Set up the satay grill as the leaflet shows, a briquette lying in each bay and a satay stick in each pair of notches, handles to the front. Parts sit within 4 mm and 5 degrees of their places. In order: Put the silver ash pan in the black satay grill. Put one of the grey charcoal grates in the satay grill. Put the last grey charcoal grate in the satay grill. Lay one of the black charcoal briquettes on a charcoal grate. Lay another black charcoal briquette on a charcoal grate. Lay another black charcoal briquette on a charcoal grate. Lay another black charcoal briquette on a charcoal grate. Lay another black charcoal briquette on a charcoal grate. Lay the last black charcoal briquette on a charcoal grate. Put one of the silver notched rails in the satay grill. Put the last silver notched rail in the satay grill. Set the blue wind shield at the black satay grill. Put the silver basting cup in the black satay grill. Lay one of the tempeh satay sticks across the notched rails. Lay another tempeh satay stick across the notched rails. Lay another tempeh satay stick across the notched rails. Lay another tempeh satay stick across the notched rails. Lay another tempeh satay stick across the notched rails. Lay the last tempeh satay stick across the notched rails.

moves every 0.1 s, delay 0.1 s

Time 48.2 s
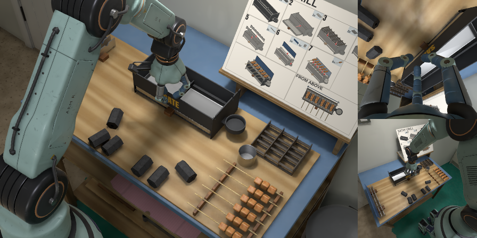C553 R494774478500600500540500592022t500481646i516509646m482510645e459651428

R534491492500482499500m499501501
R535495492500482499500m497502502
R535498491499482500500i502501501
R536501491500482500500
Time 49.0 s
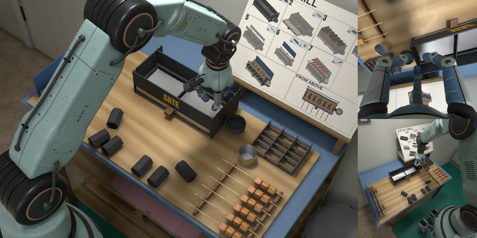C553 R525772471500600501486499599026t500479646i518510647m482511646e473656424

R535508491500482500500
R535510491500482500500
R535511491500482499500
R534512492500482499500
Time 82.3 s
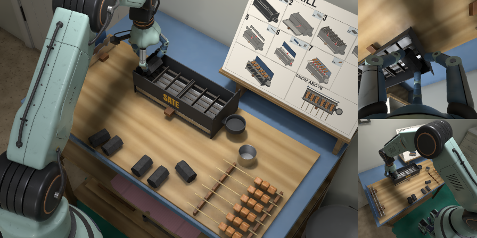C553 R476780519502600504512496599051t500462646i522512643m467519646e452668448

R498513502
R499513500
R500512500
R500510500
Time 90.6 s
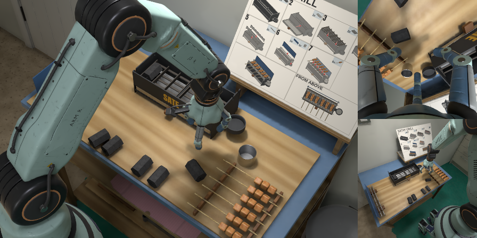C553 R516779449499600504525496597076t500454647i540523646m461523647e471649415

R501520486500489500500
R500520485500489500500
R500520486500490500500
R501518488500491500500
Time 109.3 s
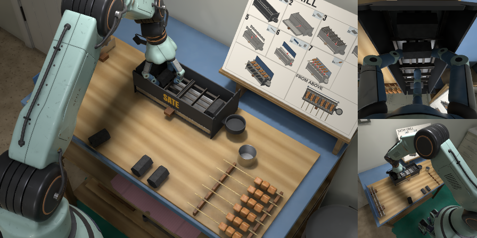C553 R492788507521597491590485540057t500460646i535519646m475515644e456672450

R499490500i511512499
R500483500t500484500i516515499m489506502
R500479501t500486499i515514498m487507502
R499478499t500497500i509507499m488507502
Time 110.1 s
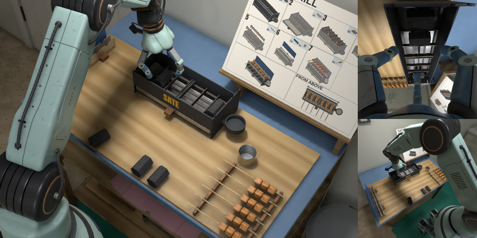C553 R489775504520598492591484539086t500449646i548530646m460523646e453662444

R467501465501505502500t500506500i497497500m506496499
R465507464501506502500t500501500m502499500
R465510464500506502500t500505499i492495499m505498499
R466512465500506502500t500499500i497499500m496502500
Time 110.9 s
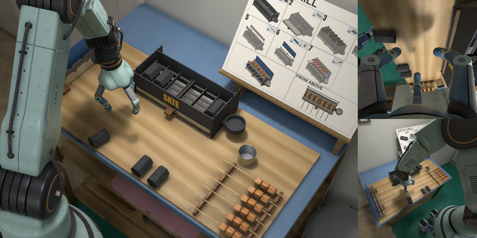C553 R459781474515599493596487524076t500454647i540523646m460522646e442647432

R470522469501505502500
R476521474501504502500
R485519483
R492513491500501501500
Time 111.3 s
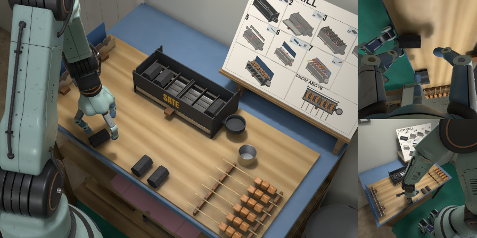C553 R446791461513599494598488516076t500454647i540523647m460523647e438648433

R497506497
hold
hold
hold
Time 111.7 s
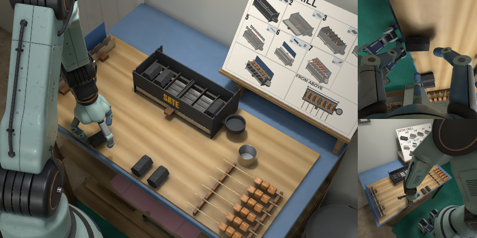C553 R444794459512599494598489516076t500454647i540523647m460523647e438650436

hold
hold
R500507501
R500514502499500501500t500506500i495497500m505497500
R500516502t500512500i490494500m511494500
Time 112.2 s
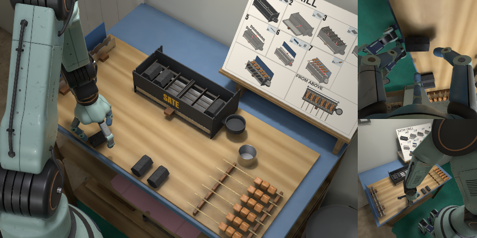C553 R444795459512599494598489516076t500454647i540523647m460523647e438651437

R500514501t500512500i490494500
R500508500t500503499i497498499m504498499
Rt500504498i494495498m504498498
Rt500507497i491492497m507496497
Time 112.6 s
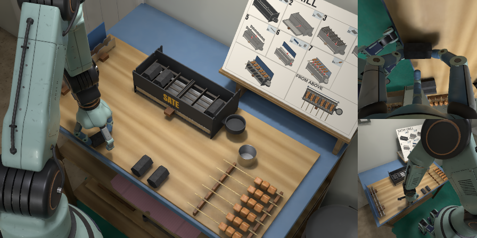C553 R444801459511599493598490516059t500462647i533521647m469518647e439655441

Rt500508498
Rt500510498i489491497m507496498
Rt500510498i490490497m505497499
hold
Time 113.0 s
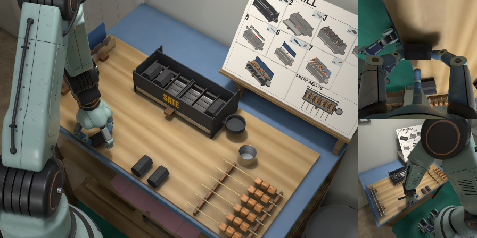C553 R444801460511599493598490516053t500463646i531521646m476514644e439655441

Ri492488497
hold
hold
R500492500
R502482502
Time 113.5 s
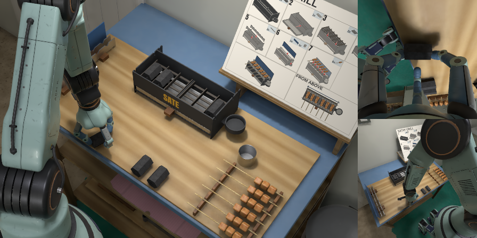C553 R444801459511599493598490516050t500463646i531522646m479512643e439655441

R508472506500499500500
R515466511500498500500i492487497
R522466517500497500500
R528469522500497500500
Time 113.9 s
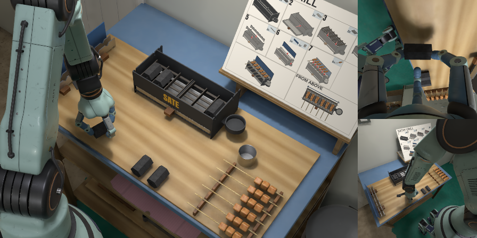C553 R448790462511599493598490517050t500463646i531521646m479512643e439647433

R532473525500496500500
R534478525500496500500
R536481526500496499500
R536483528500495499500
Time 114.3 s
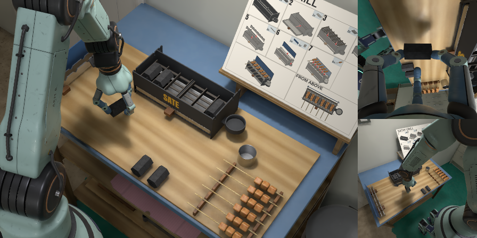C553 R462777472511599494597491523050t500463646i531521646m479512643e444644427

R537486528500495499500i492487497
R538489529500495499500
R538494529500495500500
R538497529500495500500
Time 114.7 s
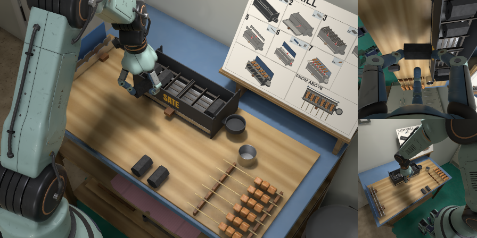C553 R478771485512599495595490530050t500463646i532520646m479512643e449648430

R538502528501495499500
R534507526501496499500
R528514521501497499500
R518519513501497499500
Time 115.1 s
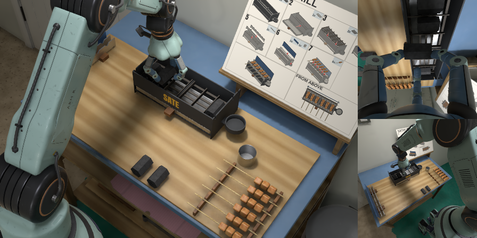C553 R495771497512599495593491537050t500463646i532520646m479512643e457657437

R509519507
R503517502
R500511500500500500500i492487497
hold
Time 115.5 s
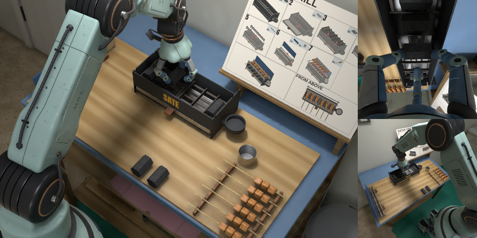C553 R500780501513599496592490539050t500463646i532520646m479512643e461665442

hold
hold
hold
R502505499
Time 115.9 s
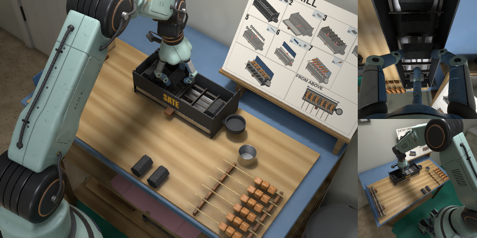C553 R500780501512599496592490539050t500463646i533520646m479512643e461665442

R503511498500499500500
R502513498
R500512499
R500511500
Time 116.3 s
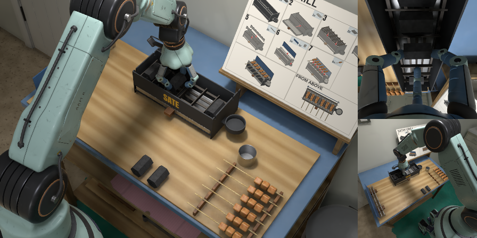C553 R501785500512599496591490540050t500463646i533520646m479512643e462667443

R500510500
R500506500
hold
R500500500500500501500
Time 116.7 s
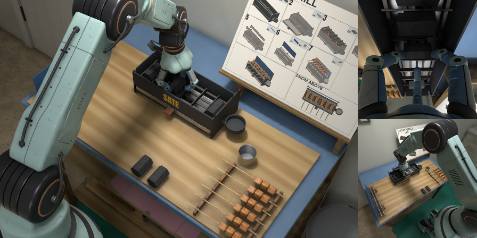C553 R501788500513599496591490540050t500463646i533520646m479512643e463669444

hold
hold
Rt500507499i493492498
Rt500502499i498497499
Rt500499500i501501500m499501500
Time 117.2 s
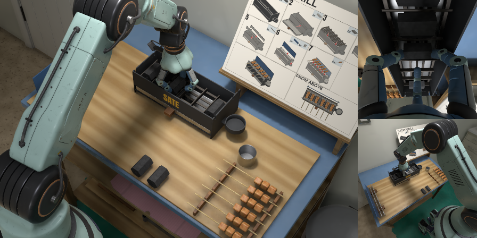C553 R501788500512599496591491540050t500463647i533520646m479512643e463669444

Rt500497500i503502500m497502500
Rt500497500i504502500m496502500
hold
Rt500498500i504502500
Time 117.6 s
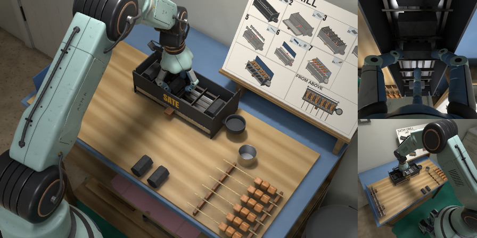C553 R501788500512599496591491540055t500459647i534520647m477513643e463669444

Ri504503500
Ri505503500
Rt500498500i505504500
hold
Ri506505500
hold
Rt500497499i507506500
hold
R500499501
R500493501i508507500
R500487501t500491501i512510500m490506502
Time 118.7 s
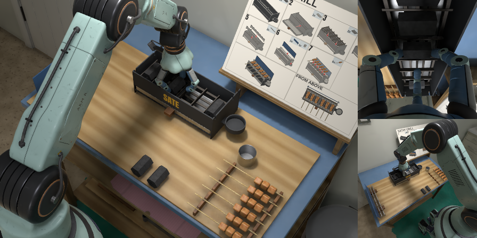C553 R501788500511599496591491540057t500459645i535520647m475514643e463669444

R500482501t500494501i513510499m487508502
R500481500t500498501i511508499m487507503
R500481496i505503499m492505501
R499482491t500502500i497497500
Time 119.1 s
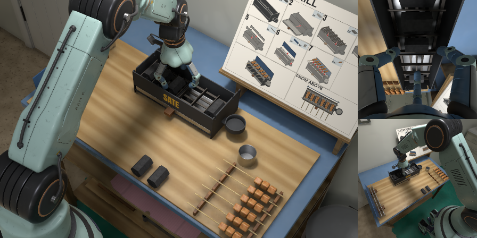C553 R501781500512599496591491540080t500451647i547529646m464520646e462665442

R497486479i492494501m498501500
R495490467501500501500i492494501
R494495458501500502500
R494499454501500502500
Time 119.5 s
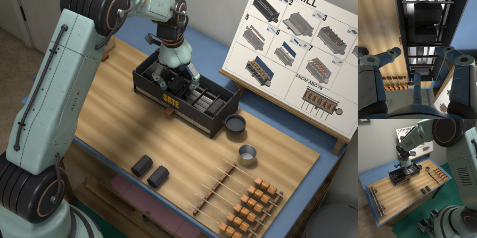C553 R499775491511599497591491540079t500453647i543525647m460523646e460657435

R494503453501501502500
R493506452501501502500
R493508452501500502500
R493509452501500502500
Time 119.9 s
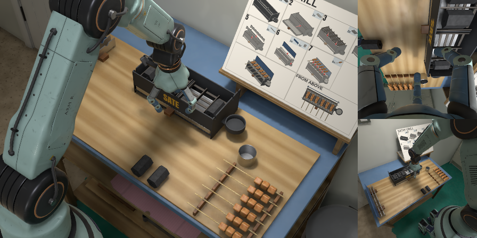C553 R496776470509600500592492539077t500453647i541524647m460523646e459648424

R493511453501500502500
R493513453501500502500
R493516453
R494517456500500502500
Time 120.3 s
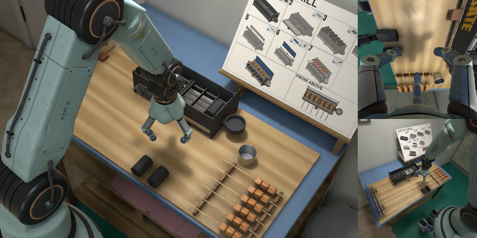C553 R493781449506600502592494539077t500453647i540524647m460523646e460643416

R494520458501500502500
R495522464
R496521475500500501500
R498517487
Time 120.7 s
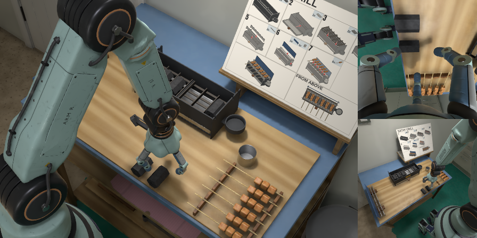C553 R490790431503600504592495539077t500453647i540524647m460523646e466645413

R499511494
hold
hold
hold
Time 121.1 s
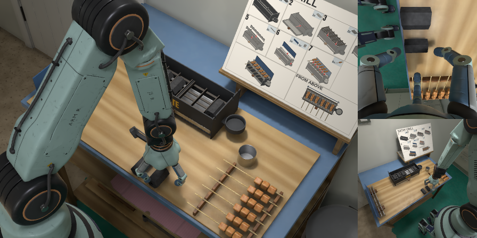C553 R489795428503600504592496539077t500453647i540524647m460523646e470648415

hold
R499507500
R498514499t500506500i495497500m505497500
R499516499t500512500i490494500m510494500
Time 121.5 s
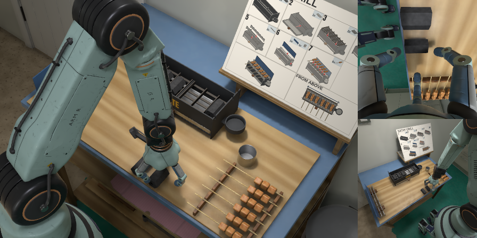C553 R489796428503600504592496539077t500453647i540524647m460523646e471649416

R500514499500500500500t500512500i490494500m510494500
R500508499t500502500i497498499m503499500
Rt500502499i494496498m504498499
Rt500506498i490493497m507496498
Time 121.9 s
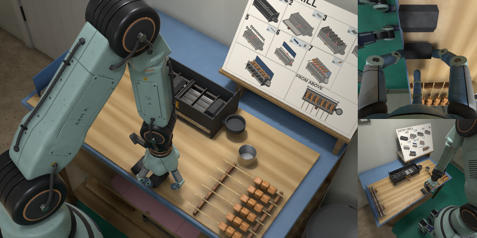C553 R489802427502600503592497539059t500462647i534521647m469518646e474653419

Rt500508498m508495498
Rt500511498i490491498m508495498
Rt500511498i491489498m506497499
Ri492488497m504498499
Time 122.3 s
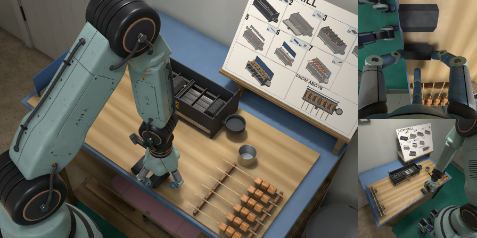C553 R489802427502600503592497539052t500463646i530521646m476514644e475654419

Ri491487497
hold
hold
R500493501501500500500
R500486503i492486497
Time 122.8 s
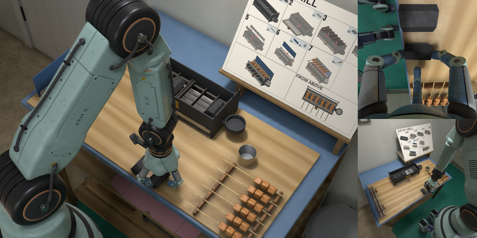C553 R489802427502600503592497539049t500463646i531522647m480512643e475653419

R501482505
R503478510
R506473515
R508472520500500500500
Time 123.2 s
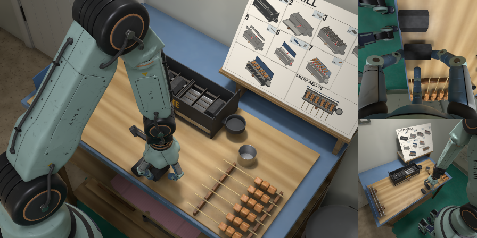C553 R490794430502600504592496539049t500463647i532521647m480512643e469647415

R510470530
R513471539
R515474545
R516479547
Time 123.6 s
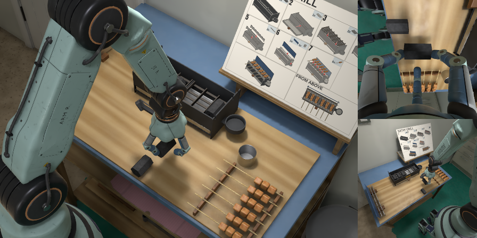C553 R494781442503600504592496539049t500463647i532521647m480512643e461642413

R516483548
R517486550
R517489551501500500500
R517494550i492486496
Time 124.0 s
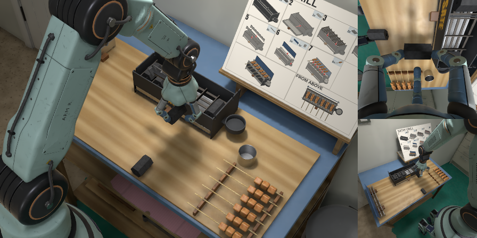C553 R501772464502600503592497539049t500463647i532521647m480512643e461645418

R517500549
R515507545
R512514537
R508519524
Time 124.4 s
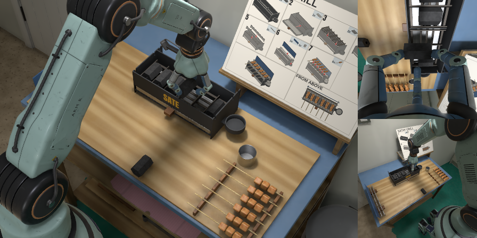C553 R509772485502600503592497539050t500463647i533520647m480512643e466655429

R504521511
R501518504
R500509500
hold
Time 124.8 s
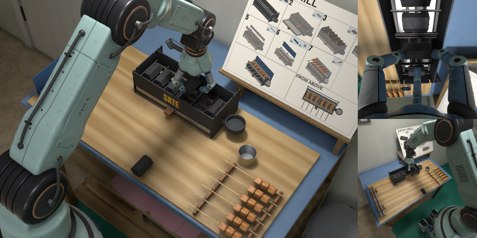C553 R511780492502600504592497539050t500463647i533520647m480512643e469664435

R500499499501500500500
R500500500
hold
hold
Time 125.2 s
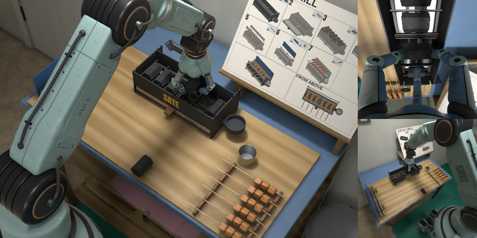C553 R511781492502600505592496539050t500463647i533520647m480512643e469663435

hold
R501505499499500499500
R503511498498499499500
R502513499498499500500
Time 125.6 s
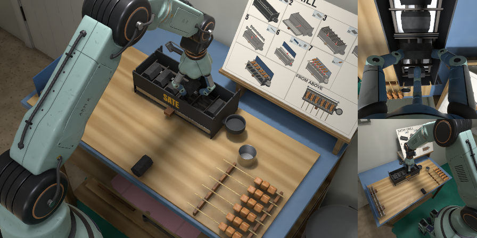C553 R511783492503600504592496539050t500463647i533520647m480512643e470664436

R501513500
R500511500
R500510500
R500506500
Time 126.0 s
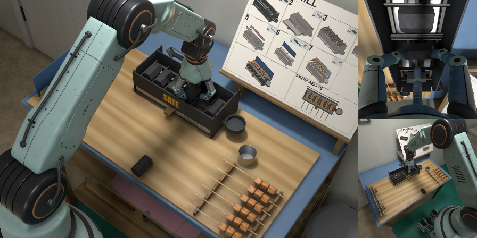C553 R512788491503600502592497540050t500463647i533520647m480512643e471668438

hold
hold
R500500500
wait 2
Rt500505499i495494499
Rt500499500i499500500
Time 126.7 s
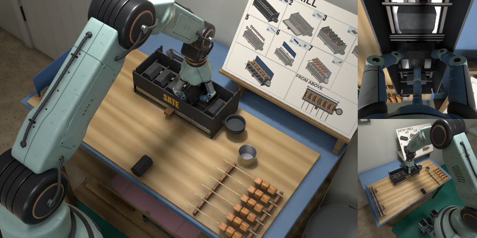C553 R512789491503600503592496540050t500463647i533520647m480512643e472668438

Rt500498500i502501500m498501500
Rt500496500i504502500m496502501
Rt500497500i505502500m495503501
Rm496502500
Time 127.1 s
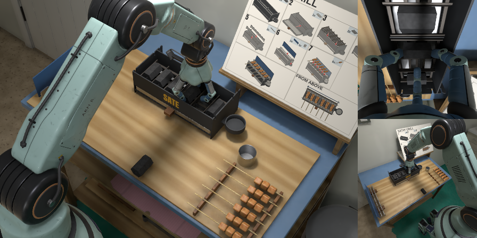C553 R512789491503600502592496540055t500459647i534520647m478513644e472668438

Ri504503500m498501500
Rt500499500i504504500
Ri505504500
Rt500498500
Ri506505500
hold
Ri507506499
hold
Ri507507499
Rt500497500i508507500
Ri508508500
R500496501i509508500
R500489501i509509500
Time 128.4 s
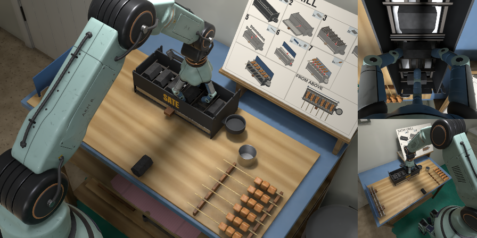C553 R512789491503600502592497540058t500458647i535520646m475514644e472668438

R501483501t500491499i514511499m488507501
R501481501t500496500i513511499m487508502
R499480499t500499500i506504500m488507502
R496479495499500499500i501500500m493504501
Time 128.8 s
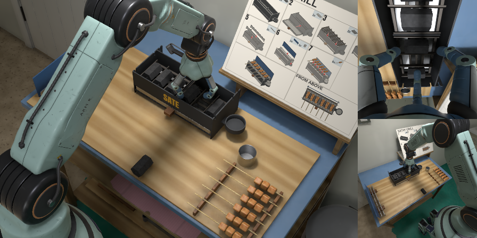C553 R512783491503600503592496540078t500451646i546528646m467519645e470665436

R491480487499500498500t500502500i493494501
R485486476498500497500i492493501
R480493467497501497500i493495500
R475499461496501496500i496497500
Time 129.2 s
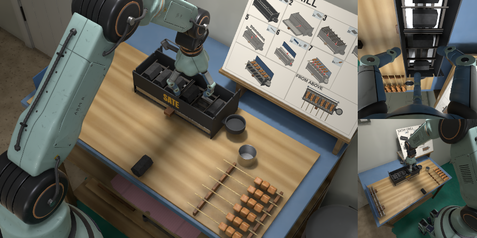C553 R508775486506600501591494540080t500453647i544526647m461523646e465656431

R474505459496500496500
R473509458497500496500
R474511459497501495500
R474513459496501496500
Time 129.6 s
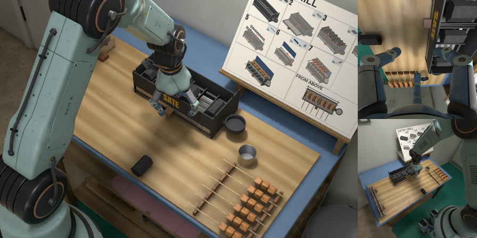C553 R497776468512599497591490540077t500453647i541523647m461523646e458647424

R474516460496500496500
R475517461496500496500
R475519461496501496500
R477521464497501496500
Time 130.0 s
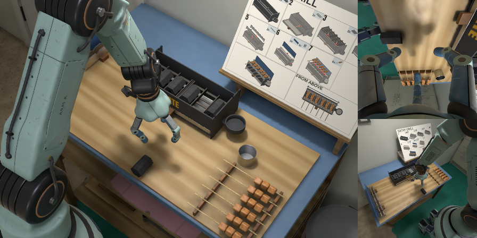C553 R486783450519598492591486540077t500453647i540523647m461523646e454644422

R482521472498501497500
R488518482498500499500
R494512491
R498505497
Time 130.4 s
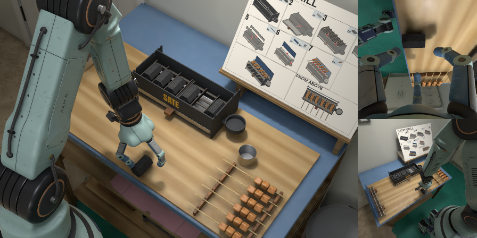C553 R478792437523597488590483540077t500453647i540523647m461523646e454647426

R500501499
hold
hold
hold
R500500500500500499500
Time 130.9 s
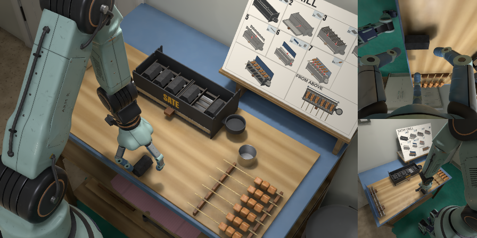C553 R477793437523597488590483540077t500453647i540523647m461523646e455648427

R500502500
R500508500
R500514500t500506500i495497500m505497500
R500516501500501500500t500512500i490494500m510494500
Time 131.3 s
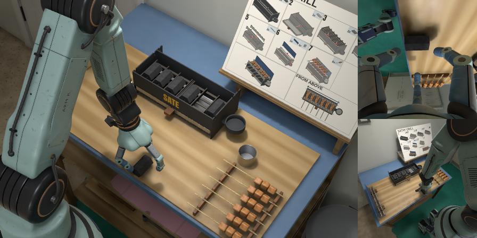C553 R477795437524596488590483540077t500453647i540523647m461523646e455649429

R500514501t500512500i490494500m510494500
R500508500t500502500i497498500m503499500
Rt500503499i495496499m504498499
Rt500506498i491492497m507496498
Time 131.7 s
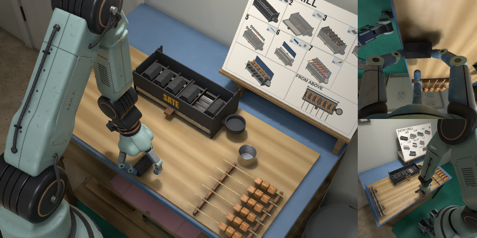C553 R477800437524596487590483539060t500461647i534521647m469518646e458654433

Rt500508498i490492497m508495498
Rt500511498i489491497m508495498
Ri490490497m506497499
R500500500i491489497
